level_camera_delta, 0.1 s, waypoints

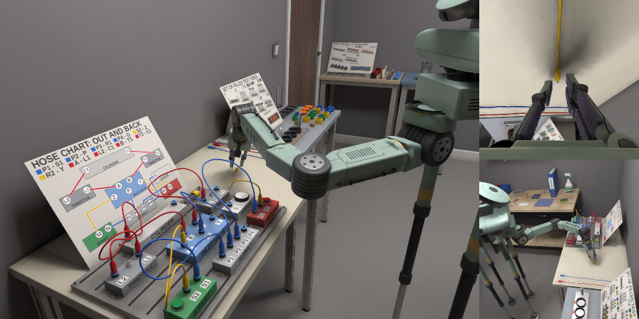R -23 531 1200, -12 89 45, -98 -18 9, 24. Base. Camera 579, -1 40 92, 100 3 0

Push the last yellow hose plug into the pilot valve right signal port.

R500514498498500500500 B500500500
